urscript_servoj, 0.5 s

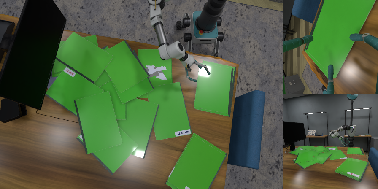R joints 62 60 -59 78 -63 62 -67, 667 -227 103, 27 69 -67, -25 -62 -74, 96, tips 0 -53 200, 50 28 199, -46 26 200. Torso joints 261. Base. Camera 1140 -640 1418, -25 1 -97, 2 100 1
servoj([1.0887, 1.0488, -1.0294, 1.3569, -1.1062, 1.0893, -1.1662])
rq_move(115)
set_thumb([0.000, -0.053, 0.200])
set_index([0.050, 0.028, 0.199])
set_middle([-0.046, 0.026, 0.200])
set_torso([0.261])
set_base([0.000, 0.000, 0.0000])

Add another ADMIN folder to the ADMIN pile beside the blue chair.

servoj([1.4555, 0.8431, -1.2322, 1.3694, -1.6984, 1.1207, -0.1074])
rq_move(119)
set_index([0.046, 0.027, 0.199])
set_base([0.000, 0.000, -0.0003])
